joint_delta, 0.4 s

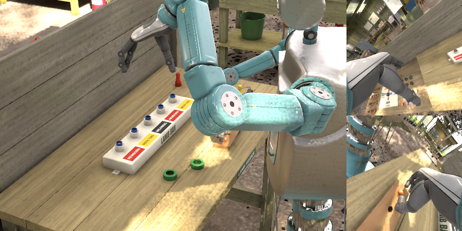R joints 2 65 -24 117 86 -56 -60, 308 -266 23, 1 0 -100, 14 99 0, 17, tips 17 24 107, 17 69 107, 6 43 74. L joints 115 45 -54 100 81 -114 49, 458 250 530, 0 0 -100, -100 0 0, 96, tips 15 12 123, 21 -106 124, 4 -106 125. Torso joints 332. Base. Camera 180 1476 1087, 15 -86 -48, -99 -16 -2

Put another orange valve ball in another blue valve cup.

R501482488478490504483494t500503499i501492500m500500500 B500500500
